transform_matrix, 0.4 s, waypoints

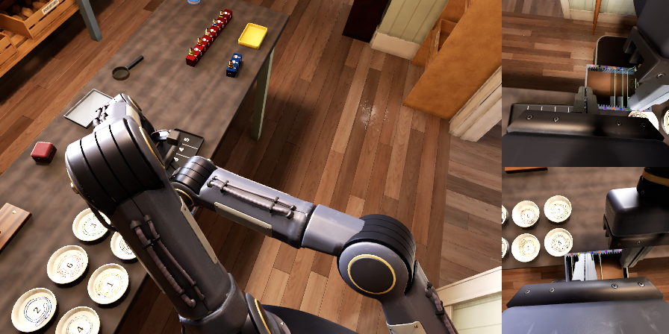R 257 463 122, 2 47 -88, 100 0 2, 0. L 343 457 102, 0 -53 -85, -100 0 0, 2. Camera 18 202 833, 50 13 -86, 36 -93 7
right matrix: -0.009 1.000 0.019 0.257 0.884 0.000 0.468 0.463 0.467 0.021 -0.884 0.122; gripper: 0.000
left matrix: -0.001 -1.000 0.004 0.343 -0.849 -0.001 -0.529 0.457 0.529 -0.004 -0.849 0.102; gripper: 0.002

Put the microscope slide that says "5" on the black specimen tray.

right matrix: -0.009 1.000 0.019 0.257 0.884 -0.001 0.467 0.455 0.467 0.021 -0.884 0.141; gripper: 0.001
left matrix: -0.001 -1.000 0.003 0.343 -0.849 0.000 -0.528 0.457 0.528 -0.003 -0.849 0.102; gripper: 0.000
